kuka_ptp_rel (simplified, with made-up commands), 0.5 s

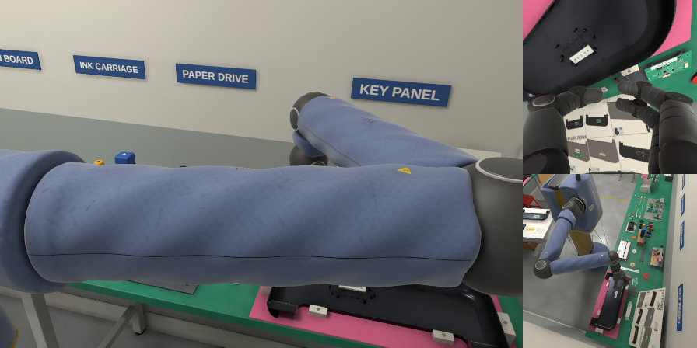R joints 113 79 -117 120 -76 -23 69, 663 -598 114, 37 -23 -90, 51 86 -1, 19, tips 0 -22 158, 15 20 160, -15 20 159. Torso joints 646. Base. Camera -143 -681 680, 84 29 -45, 33 -94 2

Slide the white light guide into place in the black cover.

PTP_REL {A1 -2.75, A2 -0.20, A3 3.00, A4 -12.29, A5 -5.96, A6 18.39, A7 25.08}
GRIP(20.6)
